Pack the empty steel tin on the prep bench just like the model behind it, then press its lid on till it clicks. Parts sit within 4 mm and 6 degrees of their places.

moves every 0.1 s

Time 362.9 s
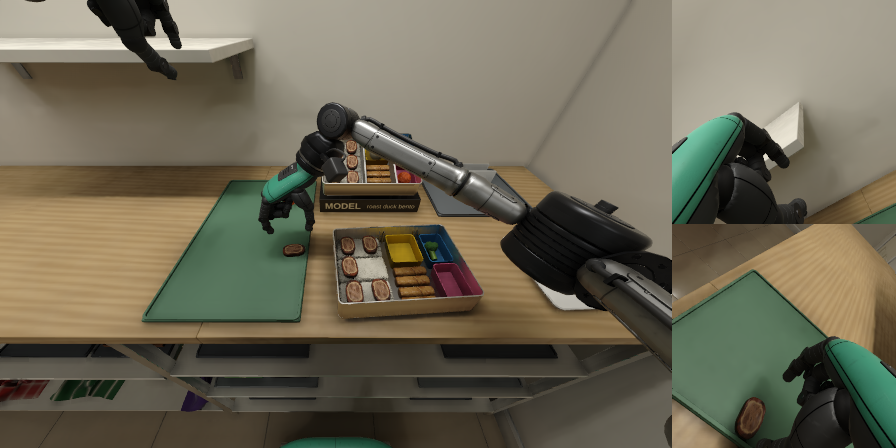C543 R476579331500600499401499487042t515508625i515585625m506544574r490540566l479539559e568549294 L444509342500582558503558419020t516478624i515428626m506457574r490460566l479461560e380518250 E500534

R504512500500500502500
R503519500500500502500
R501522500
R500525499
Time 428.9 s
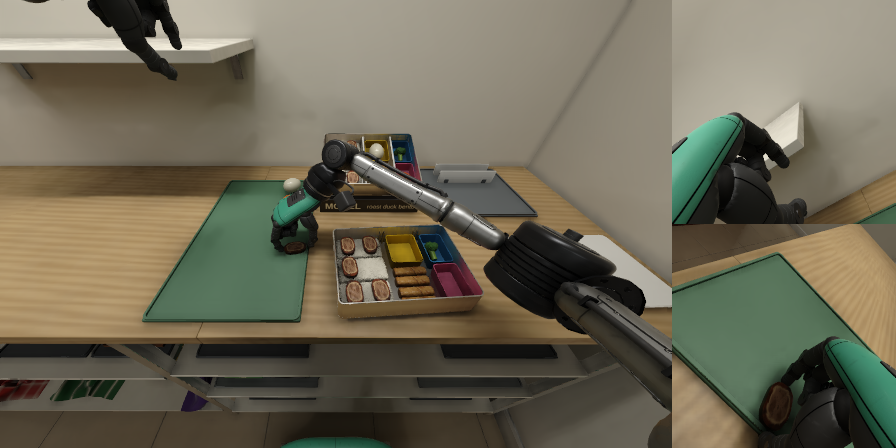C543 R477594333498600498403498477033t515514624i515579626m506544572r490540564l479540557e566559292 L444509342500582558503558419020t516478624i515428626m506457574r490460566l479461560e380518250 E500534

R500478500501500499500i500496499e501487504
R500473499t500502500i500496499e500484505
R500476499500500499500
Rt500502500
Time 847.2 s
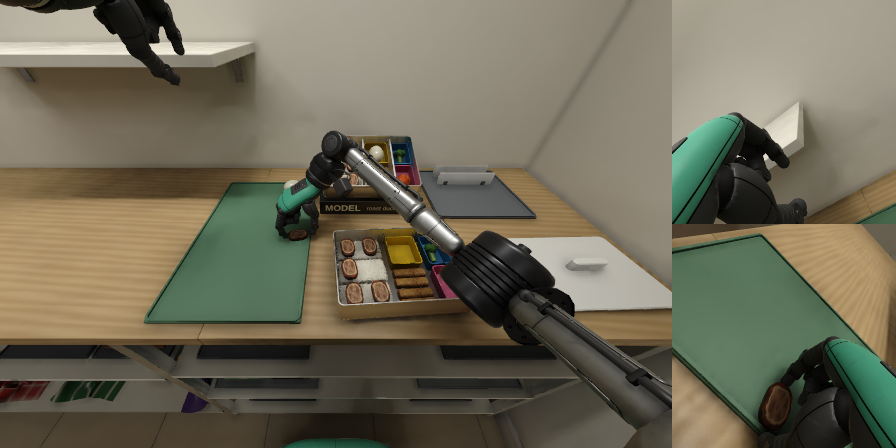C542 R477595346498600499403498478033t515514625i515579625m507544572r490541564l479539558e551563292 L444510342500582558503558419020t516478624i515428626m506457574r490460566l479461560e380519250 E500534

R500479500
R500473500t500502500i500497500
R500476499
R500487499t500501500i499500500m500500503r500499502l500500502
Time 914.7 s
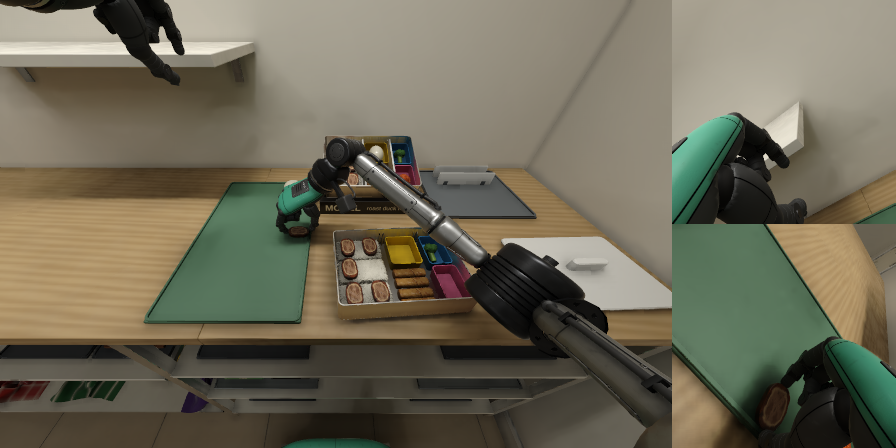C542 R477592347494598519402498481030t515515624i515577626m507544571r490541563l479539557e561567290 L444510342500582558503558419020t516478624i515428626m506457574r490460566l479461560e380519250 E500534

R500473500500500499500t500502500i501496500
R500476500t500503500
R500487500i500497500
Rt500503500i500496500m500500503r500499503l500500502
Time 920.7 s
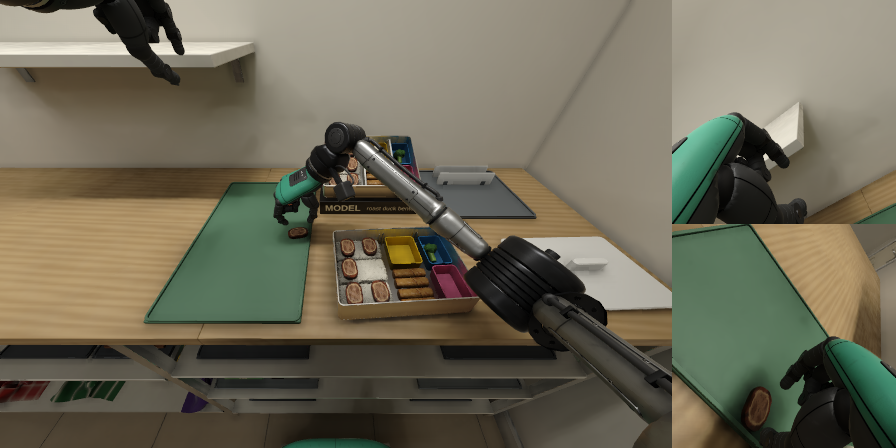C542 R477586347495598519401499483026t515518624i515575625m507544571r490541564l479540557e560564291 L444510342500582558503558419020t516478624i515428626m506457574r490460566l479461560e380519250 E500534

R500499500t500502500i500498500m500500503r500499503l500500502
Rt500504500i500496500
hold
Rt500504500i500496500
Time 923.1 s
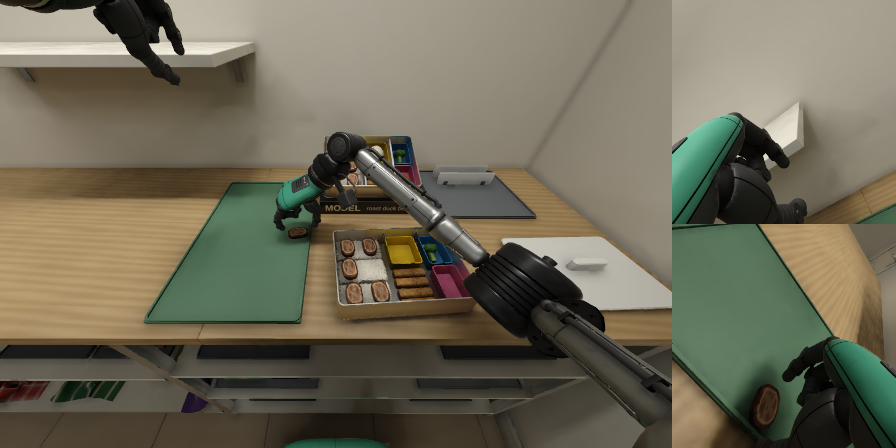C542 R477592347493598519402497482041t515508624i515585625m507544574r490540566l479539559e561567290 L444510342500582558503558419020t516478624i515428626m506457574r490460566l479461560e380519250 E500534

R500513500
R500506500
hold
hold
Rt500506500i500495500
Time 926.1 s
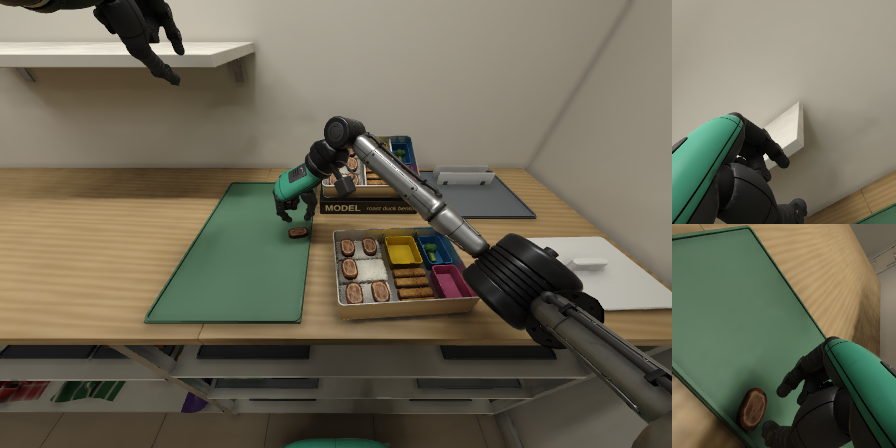C542 R477585347495598520402499482015t515524624i515564626m506544574r490540566l478539560e560564291 L444510342500582558503558419020t516478624i515428626m506457574r490460566l479461560e380519250 E500534

R500498500t500504500i501494500
R500495500t500504500i501493500
R500490499t500505500i501493500
R500487499t500505500i500493500
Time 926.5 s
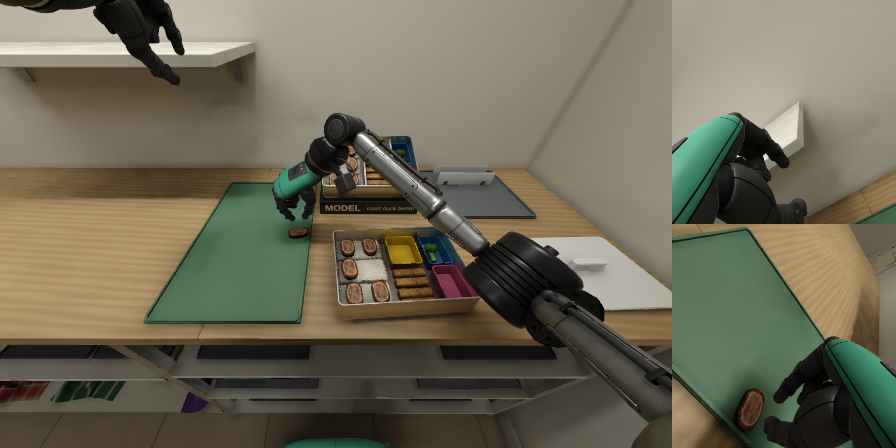C542 R477583347495598520402499482006t515529624i516557626m506544574r490540566l478539560e559563291 L444510342500582558503558419020t516478624i515428626m506457574r490460566l479461560e380519250 E500534

R499487500500501500500t500499500i499509499
R497492501500502500500t500492500i499517499
R497497501500503500500t500486500i499522499
R498500501t500483500i499521500
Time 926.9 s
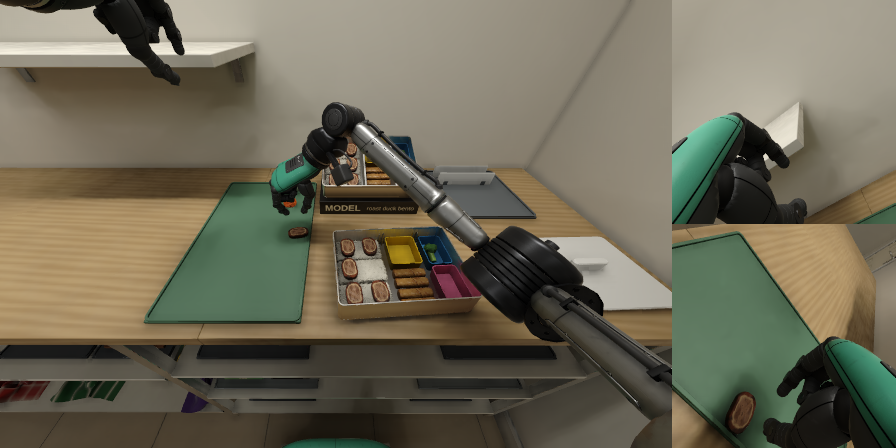C542 R476580347496598520401499484018t515524624i515569625m506544574r490540566l478539560e559561292 L444510342500582558503558419020t516478624i515428626m506457574r490460566l479461560e380519250 E500534

Rt500484500i500516500
R500500500
Ri500504500
hold
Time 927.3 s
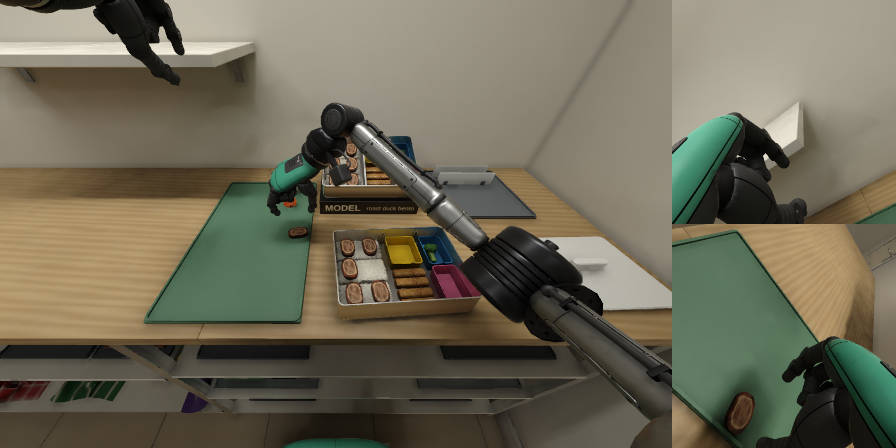C542 R476580347496598520401499485041t515509625i515585625m506544574r490540566l478539560e559561292 L444510342500582558503558419020t516478624i515428626m506457574r490460566l479461560e380519250 E500534

hold
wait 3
R501501500
R503506499499500501500
R504512499
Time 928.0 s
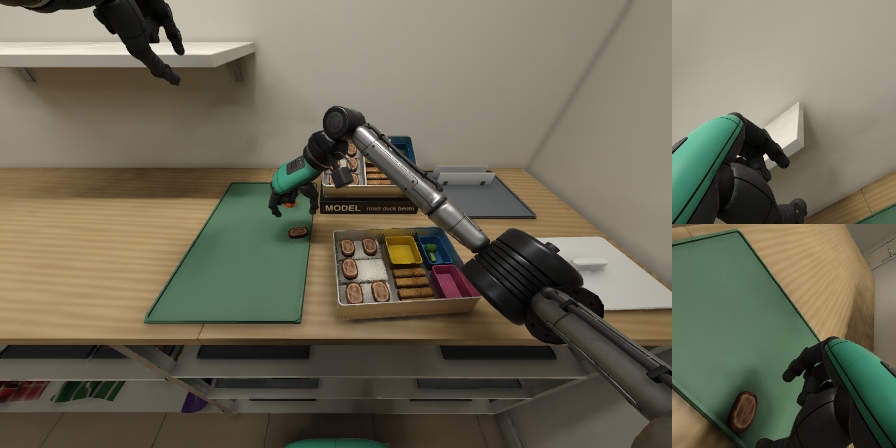C542 R477582347495598519401498485042t515508624i515585625m506544574r490540566l478539560e559562292 L444510342500582558503558419020t516478624i515428626m506457574r490460566l479461560e380519250 E500534

R503518499499499501500
R501522499
R501525499
R500524500
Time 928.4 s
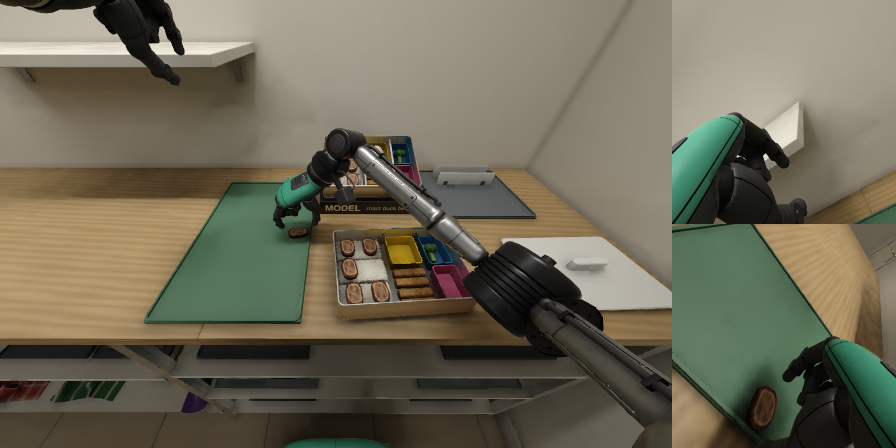C542 R477591347494598519401497484042t515508624i515585625m506544574r490540566l478539560e560566290 L444510342500582558503558419020t516478624i515428626m506457574r490460566l479461560e380519250 E500534

R500519500
R500513500
R501507500
hold
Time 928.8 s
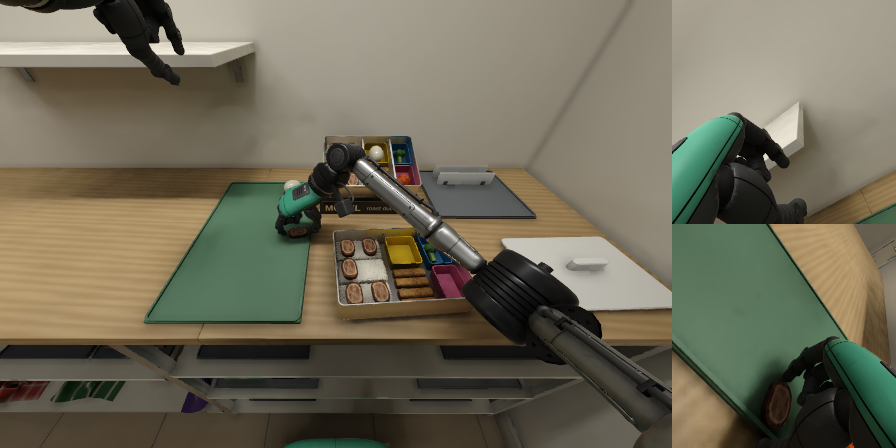C542 R477596347494598519401497484042t515508624i515585625m506544574r490540566l478539560e560569289 L444510342500582558503558419020t516478624i515428626m506457574r490460566l479461560e380519250 E500534

R500500499
hold
Rt500503500i500498500
Rt500506500i500495500
hold
Rt500504500i500495500
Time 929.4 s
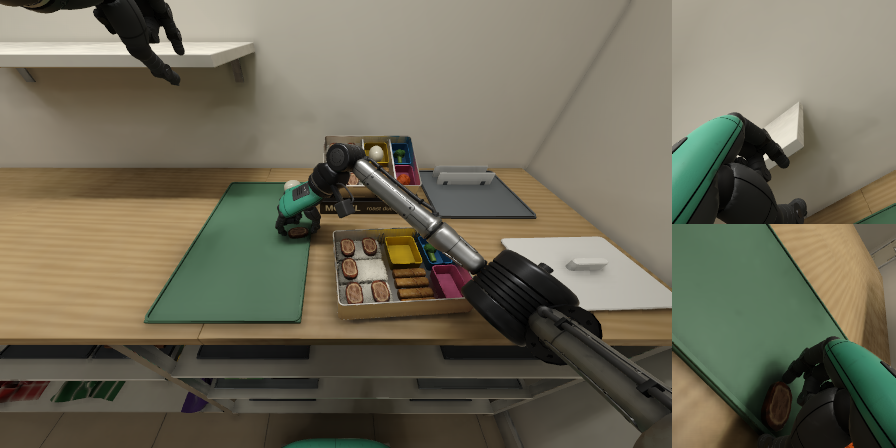C542 R477596347494598519401497484036t515513624i515583625m506544574r490540566l478539560e560569289 L444510342500582558503558419020t516478624i515428626m506457574r490460566l479461560e380519250 E500534

Rt500503500i500495500
Rt500503500i500495500
Rt500503500i500495500
Rt500498500i500498500
Rt500501500i501498500m500500499l501501499
Rm500500498r500501499
Ri501497500r500501498l501501498
Rt500502500m500500498
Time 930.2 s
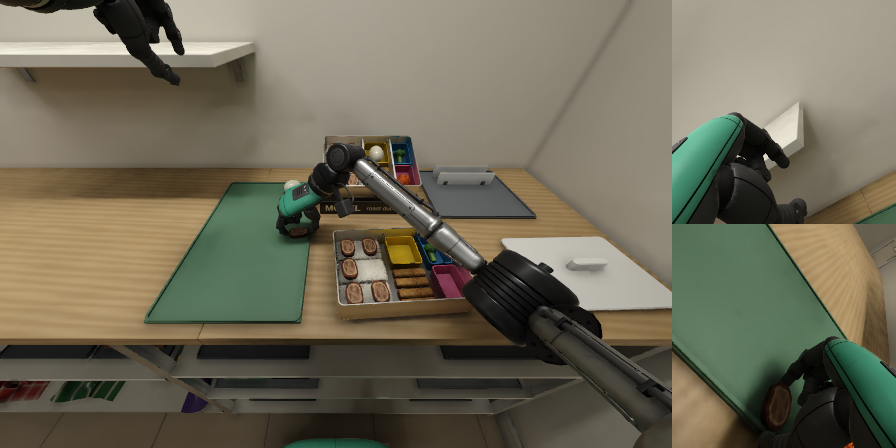C542 R477596347494598519401497484032t515514625i515580626m506544572r490541564l479540558e560569289 L444510342500582558503558419020t516478624i515428626m506457574r490460566l479461560e380519250 E500534

Rl500500499
R500499500
R500494500
R500487500
R500478500500500499500t500502500i500497500
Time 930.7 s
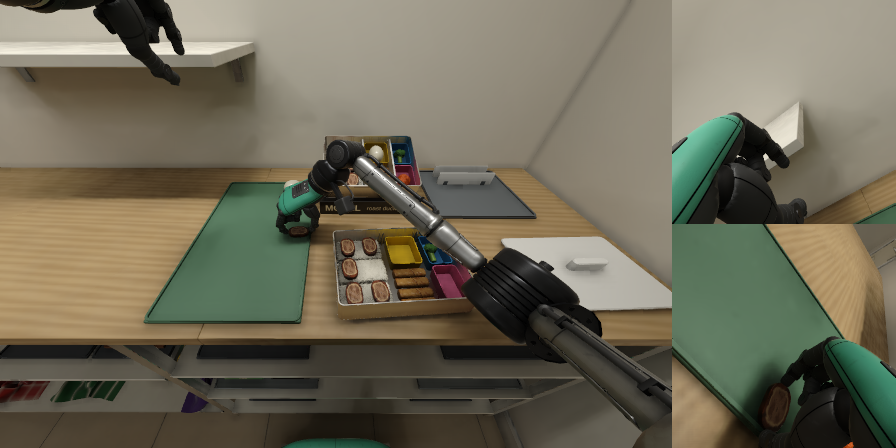C542 R477593347495598519401498484030t515516625i515578626m506544571r490541564l479540557e560568289 L444510342500582558503558419020t516478624i515428626m506457574r490460566l479461560e380519250 E500534

R500473500i500497500
R500481500t500502500i500497500
R500492500t500501500i500499500m500500503r500499502l500499502
Rt500505500i500494500
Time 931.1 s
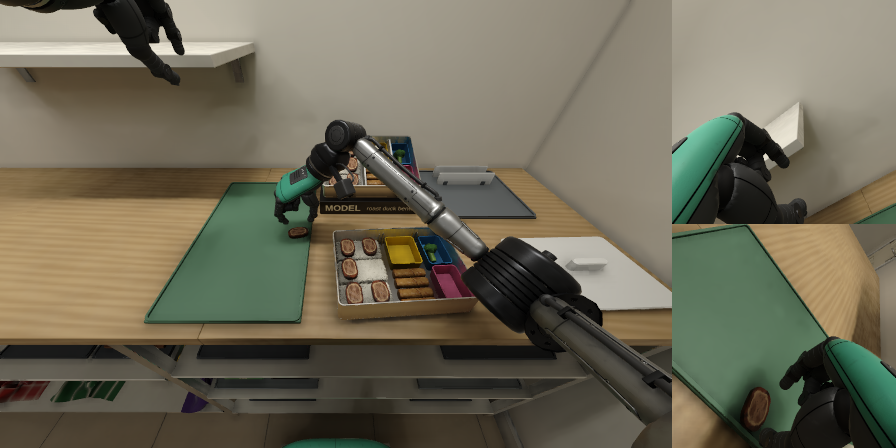C542 R477586347495598518401498484027t515517625i515575626m506544572r491541564l479539558e560565291 L444510342500582558503558419020t516478624i515428626m506457574r490460566l479461560e380519250 E500534

R500500500t500505500l500500502
Rt500505500i500494500
Rt500505500i500494500
Rt500505500i500494500
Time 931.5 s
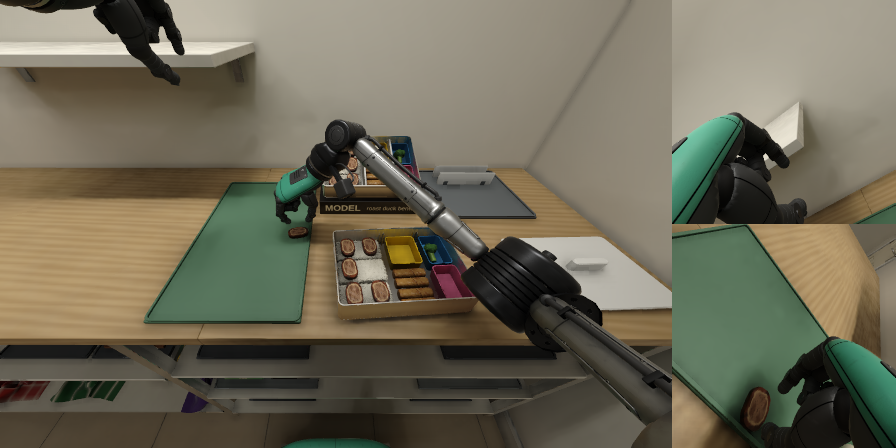C542 R477586347495598518401498484018t515523625i515569626m506544574r491540566l479539560e560565291 L444510342500582558503558419020t516478624i515428626m506457574r490460566l479461560e380519250 E500534

Rt500505500i500494500
R500496500t500505500i500494500
R500492500t500505500i500494500
R500486500t500505500i501493500
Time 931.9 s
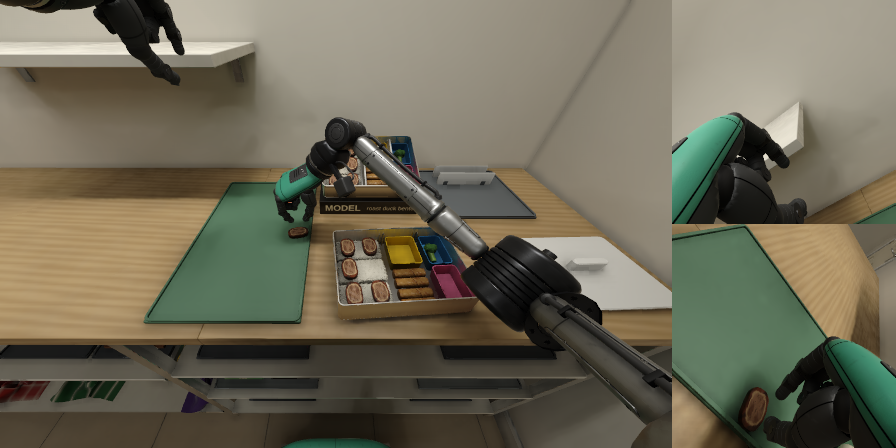C542 R477585347495598518401498484009t515529625i516561626m506544574r491540566l479539560e559564291 L444510342500582558503558419020t516478624i515428626m506457574r490460566l479461560e380519250 E500534

R500483499t500501500i500497500
R498486500t499494500i499510500
R496494501501500500500t500488500i499517500
Rt500484500i499520500
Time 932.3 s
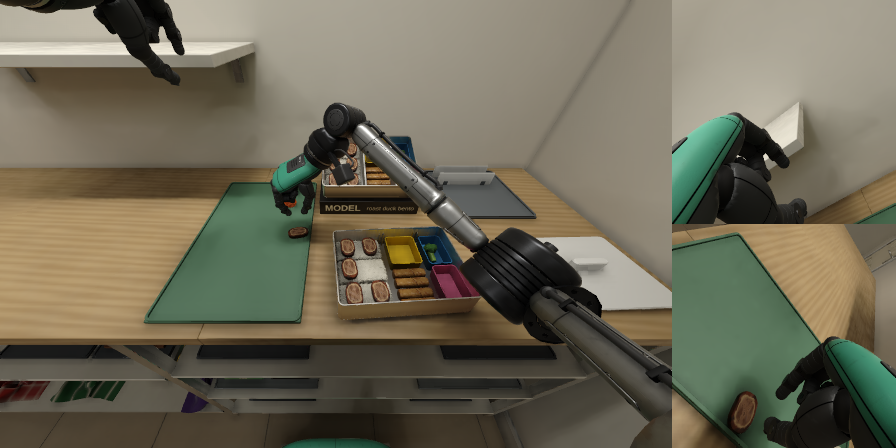C542 R477580347495598519401498484015t515526625i515566626m506544574r491540566l479539560e558562292 L444510342500582558503558419020t516478624i515428626m506457574r490460566l479461560e380519250 E500534

R499500500t500483499i500519499
hold
Rt500493500
R500500500i500502500
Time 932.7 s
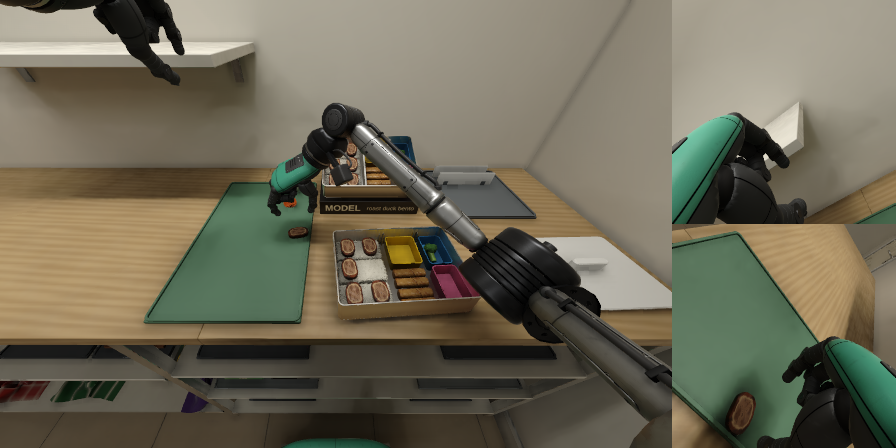C542 R476580347495598519401498484040t515509624i515585625m506544574r491540566l479539560e558562292 L444510342500582558503558419020t516478624i515428626m506457574r490460566l479461560e380519250 E500534

hold
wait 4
R502505500500499500500
R504512499500498501500
R504520499
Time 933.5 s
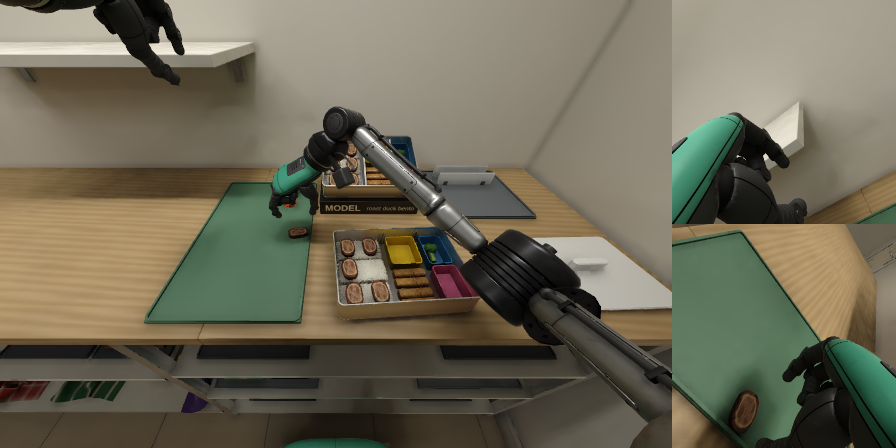C542 R477582347495598519402498483041t515508625i515585625m506544574r491540566l479539560e559563292 L444510342500582558503558419020t516478624i515428626m506457574r490460566l479461560e380519250 E500534

R502523500
R500524500
R500524500
R500519500
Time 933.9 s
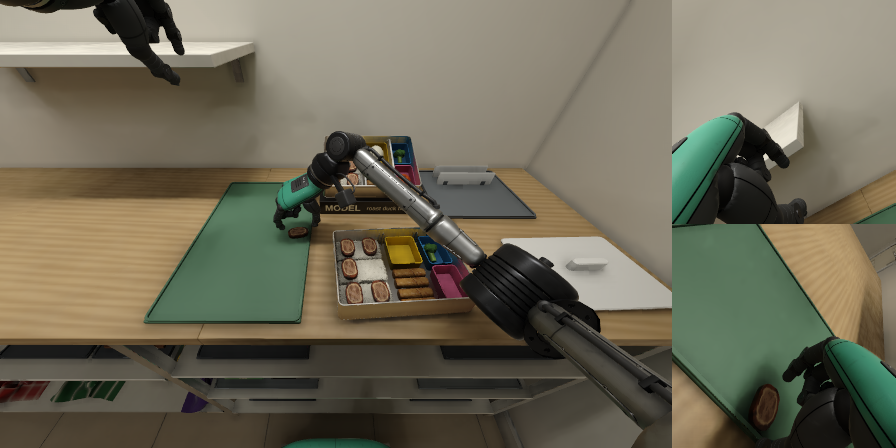C542 R477592347494598519402498482041t515508625i515585625m506544574r491540566l479539560e560568289 L444510342500582558503558419020t516478624i515428626m506457574r490460566l479461560e380519250 E500534

R500513499
R500506499
hold
hold
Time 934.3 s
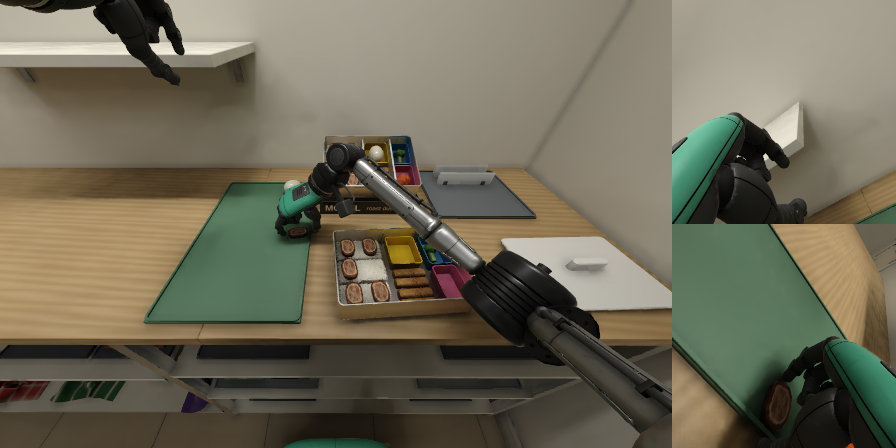C542 R477596347494598519402497482041t515508625i515585625m506544574r491540566l479539560e560569289 L444510342500582558503558419020t516478624i515428626m506457574r490460566l479461560e380519250 E500534

Rt500502500i500497500
Rt500504500i500495500
Ri500495500
Rt500503500i500495500
Rt500503500i500495500
Rt500503500i500495500
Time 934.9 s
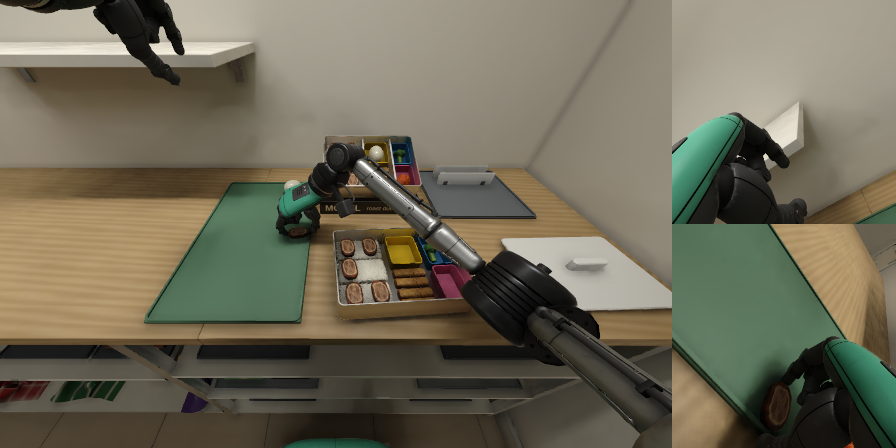C542 R477596347494598519402497482034t515513625i515580625m506544574r491540566l479539560e560569289 L444510342500582558503558419020t516478624i515428626m506457574r490460566l479461560e380519250 E500534

Rt500503500i500495500
Rt500504500i501500500
Rt500501500i500498500m500500499l500500499
Rm500500498r499501499
Ri500496500l500500498
Rm500500498r500501498
Rt500501500
hold
Rt500502500
R501499501
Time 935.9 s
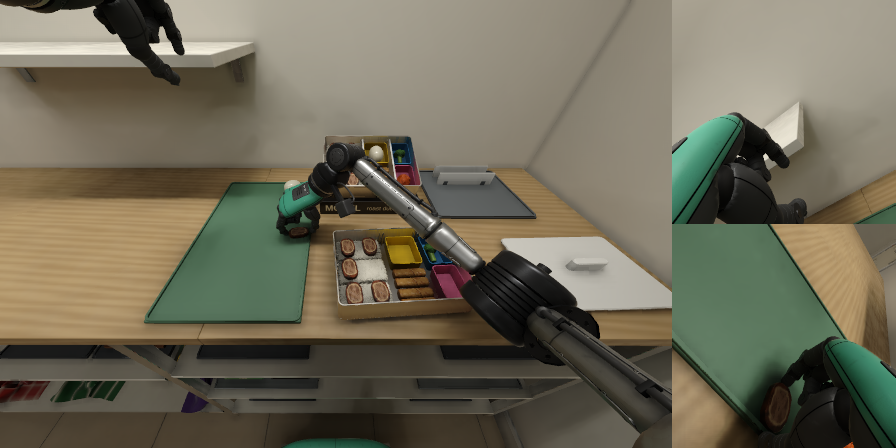C542 R477595347494598519402497482032t515514625i515579626m506544572r490541564l478539558e560569289 L444510342500582558503558419020t516478624i515428626m506457574r490460566l479461560e380519250 E500534

R501494501
R500487500500500499500
R500478500
R500473500500500499500t500502500i500496500
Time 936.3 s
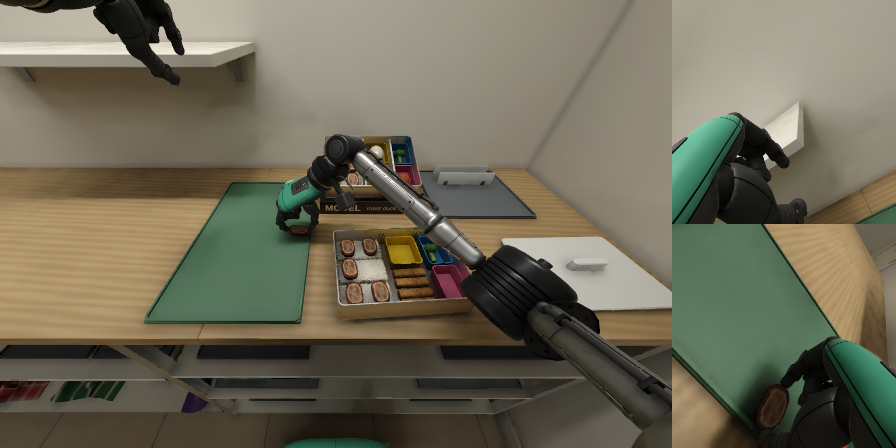C542 R477591347495598519402498482030t515515625i515576625m506544572r490541564l478539558e559567290 L444510342500582558503558419020t516478624i515428626m506457574r490460566l479461560e380519250 E500534

R500481499i500497500
R499492499t500503500
Rt500503500i500497500m500500503r500499502l500500502
R500500500t500506500i500494500
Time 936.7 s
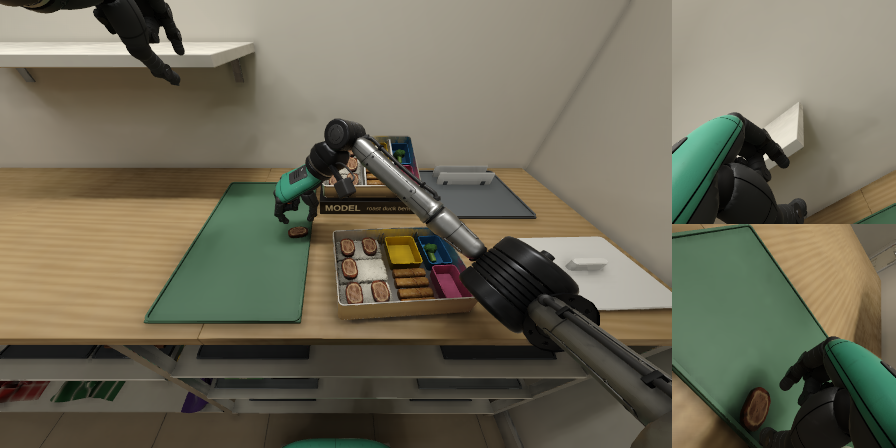C542 R477586347495598519402499482026t515518625i515574626m506544572r490541564l478539558e559565291 L444510342500582558503558419020t516478624i515428626m506457574r490460566l479461560e380519250 E500534

hold
Rt500506500i500494500
Rt500506500i500494500
Rt500506500i500494500
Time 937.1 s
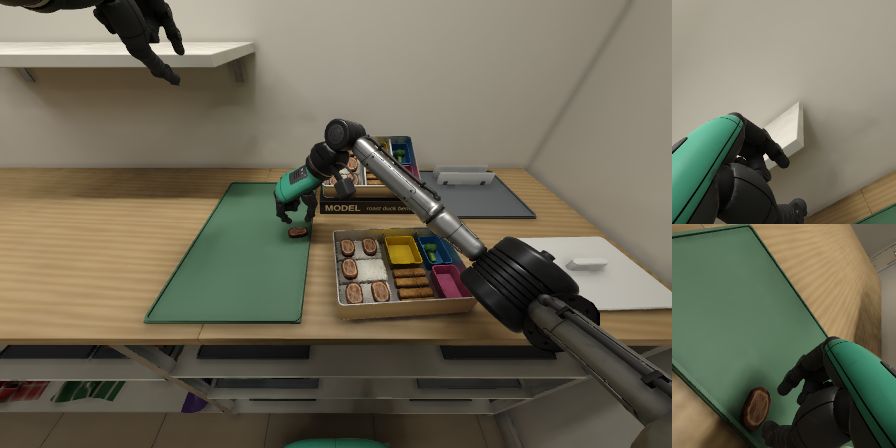C542 R477586347495598519402499482016t515525625i515567626m506544574r490540566l478539560e559565291 L444510342500582558503558419020t516478624i515428626m506457574r490460566l479461560e380519250 E500534

R500498500t500506500i500494500
R500494500t500506500i501494500
R500489500t500506500i501494500
R500485500t500506500i501494500
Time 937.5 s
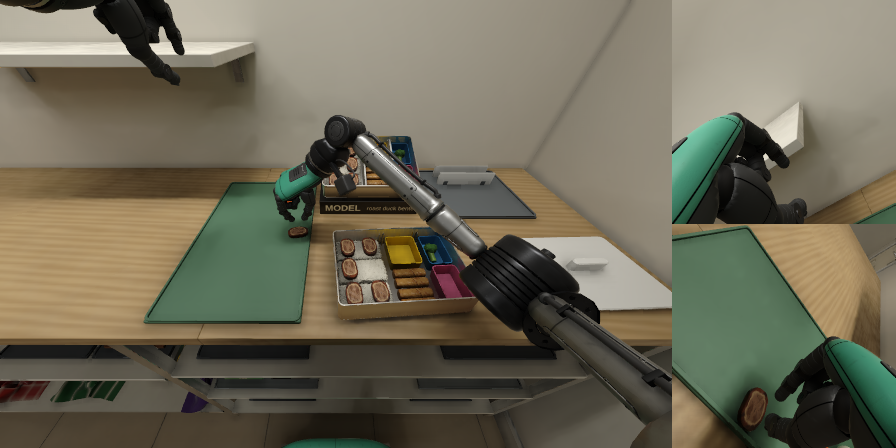C542 R477584347495598519402499482005t515532625i516559626m506544574r490540566l478539560e559564291 L444510342500582558503558419020t516478624i515428626m506457574r490460566l479461560e380519250 E500534

R499484500500501500500t500497499i499505499
R497490500500503500500t500490499i499512499
R496496501500504500500t500484500i499518500
R497499501t500482500i500519500
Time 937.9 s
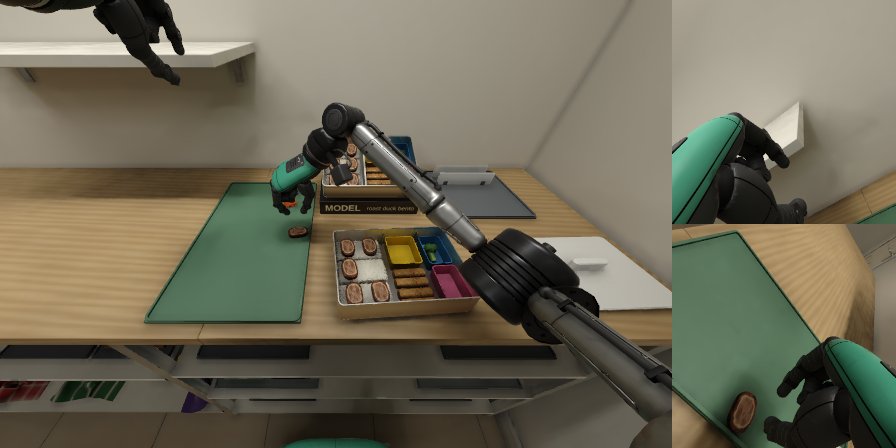C542 R476580348496598519401499486016t515525624i515568625m506544574r490540566l478539560e558562292 L444510342500582558503558419020t516478624i515428626m506457574r490460566l479461560e380519250 E500534

Rt500483500i500517500
R500500500
hold
hold
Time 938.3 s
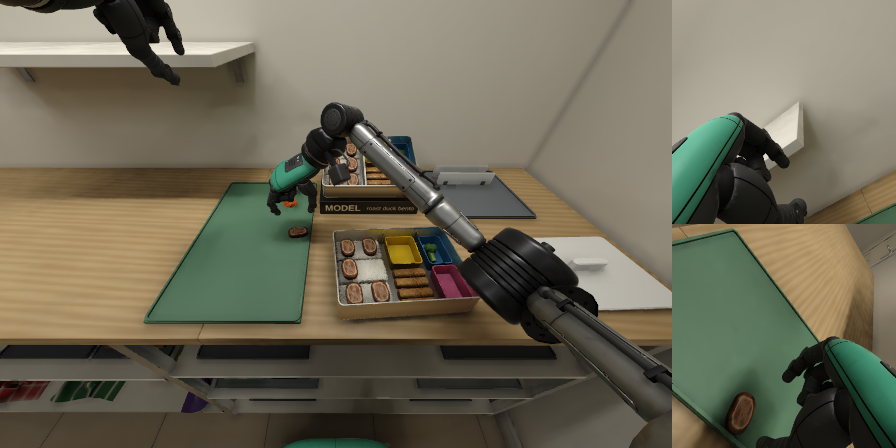C542 R476580348496598519401499486040t515509624i515585625m506544574r490540566l478539560e558562292 L444510342500582558503558419020t516478624i515428626m506457574r490460566l479461560e380519250 E500534

hold
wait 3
R500501500
R502506500
R504513499500499501500
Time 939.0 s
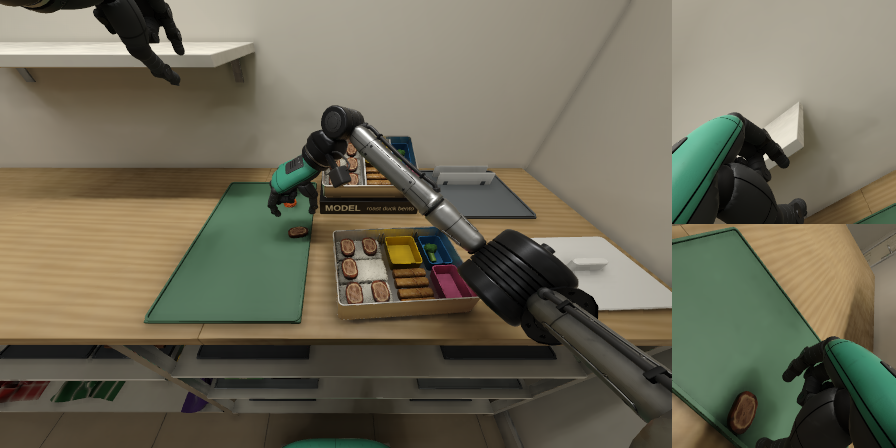C542 R476582348496598519401499486041t515508624i515585625m506544574r490540566l478539560e558562292 L444510342500582558503558419020t516478624i515428626m506457574r490460566l479461560e380519250 E500534

R504519499
R502523500500499501500
R500524500
R500524500
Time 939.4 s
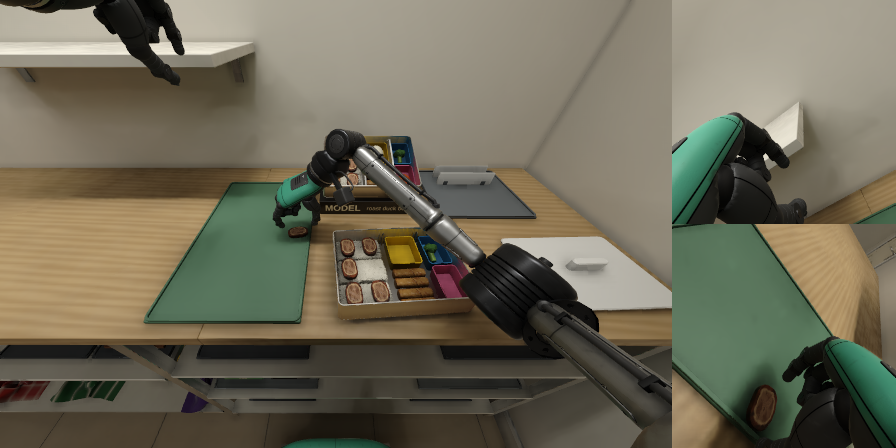C542 R477591348495598519401498485041t515508624i515585625m506544574r490540566l478539560e559567290 L444510342500582558503558419020t516478624i515428626m506457574r490460566l479461560e380519250 E500534

R500519500
R500513499
R500506499
hold
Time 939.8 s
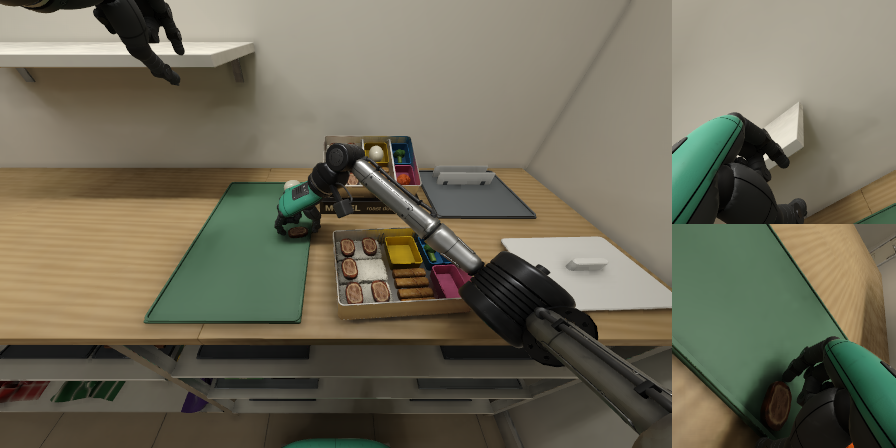C542 R477596348495598519401498485041t515508624i515585625m506544574r490540566l478539560e560570288 L444510342500582558503558419020t516478624i515428626m506457574r490460566l479461560e380519250 E500534

hold
Rt500505500i500496500
Rt500507500i500494500
hold
Rt500504500i500495500
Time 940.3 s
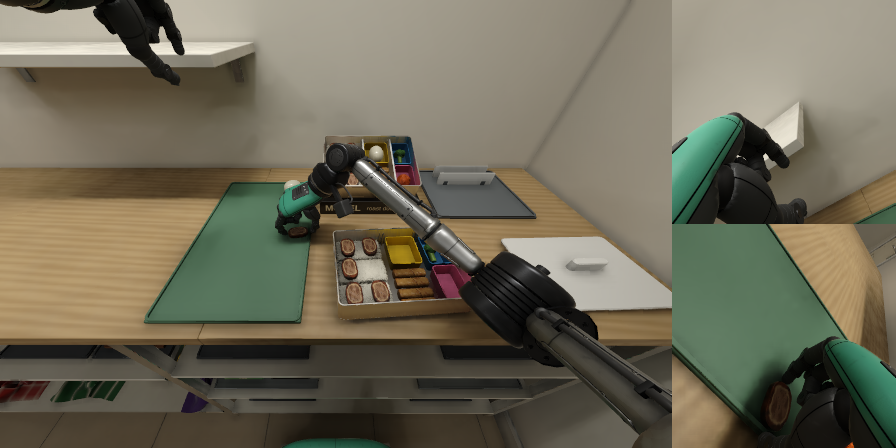C542 R477596348495598519401497485034t515514624i515581625m506544574r490540566l478539560e560570288 L444510342500582558503558419020t516478624i515428626m506457574r490460566l479461560e380519250 E500534

Rt500498500i500495500
Ri500495500
Ri500495500
Rt500502500i500498500m500500499l501500499
Rt500503500m500500498r500501499
Rt500503500m500500498l501500498
